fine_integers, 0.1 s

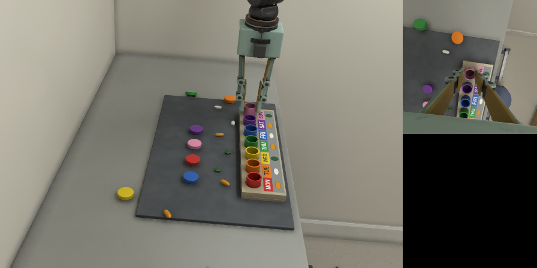R 707 -240 72, 0 0 -100, -83 -55 0, 35. Base. Camera 103 904 766, 47 -70 -54, -80 -59 7
70669,-24029,7173,-27656,14886,67,3511,0,0,0

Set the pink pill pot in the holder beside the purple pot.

70669,-24029,6673,-27653,14882,21,2762,3,-4,-3
